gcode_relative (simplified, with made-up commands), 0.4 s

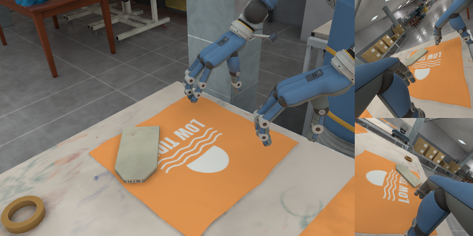R 687 4 93, 9 2 -100, 98 17 9, 154, tips 26 -17 196, 37 167 198, 7 168 200, -22 169 194. L 590 365 152, 8 3 -100, -94 33 -7, 100, tips 27 -11 198, 37 -137 200, 7 -138 200, -22 -139 194. Camera 1019 1027 737, -14 -81 -58, -98 21 -6

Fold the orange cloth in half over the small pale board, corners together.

T1 G91 G1 X-14.6 Y12.0 Z-3.7 A0.3 B-0.3 C0.7 S153.6
T2 G91 G1 X3.0 Y-3.4 Z1.4 A0.6 B-0.3 C-2.1 S100.5
T2 M100 (thumb) -1.0 0.2 0.0
T2 M100 (index) 0.0 -0.8 0.0
